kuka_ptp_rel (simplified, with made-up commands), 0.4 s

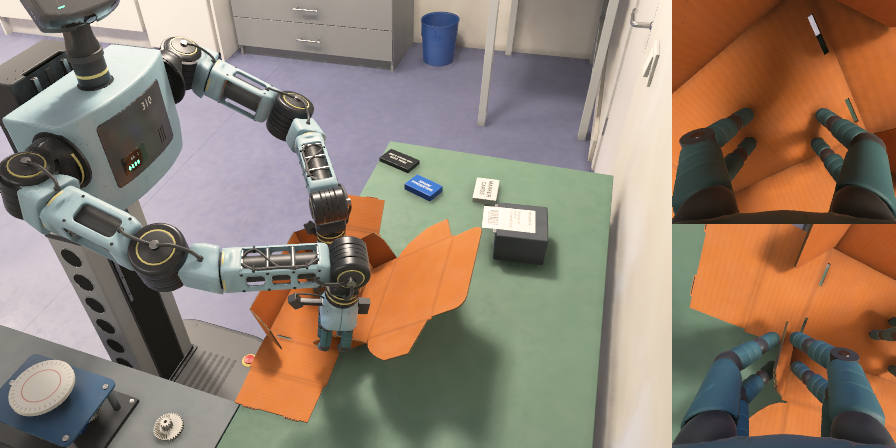R joints 73 11 -71 39 72 -98 -88, 575 -157 869, -21 -1 -98, -40 91 8, 10, tips 19 -12 132, 19 14 131, -19 15 131, -19 -13 131. L joints 64 12 -79 70 64 -86 -64, 509 26 817, 0 0 -100, 51 86 0, 64, tips 19 41 131, 19 -39 131, -19 -40 131, -19 40 131. Torso joints 700. Base. Camera 896 -790 1770, -31 69 -65, 93 36 -7

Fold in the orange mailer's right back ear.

R: PTP_REL {A1 0.31, A2 -1.02, A3 -0.08, A4 -2.19, A5 -0.05, A6 0.26, A7 -1.06}
R: GRIP(0.0)
R: SET_thumb({thumb_x 0.0, thumb_y 5.3, thumb_z -0.9})
R: SET_index({index_x 0.0, index_y -6.6, index_z -0.9})
R: SET_middle({middle_x 0.0, middle_y -5.5, middle_z 0.0})
R: SET_ring({ring_x 0.0, ring_y 1.3, ring_z -0.8})
L: PTP_REL {A1 -0.13, A2 -0.60, A3 -0.01, A4 -1.37, A5 -0.02, A6 0.36, A7 -0.68}
L: GRIP(63.5)
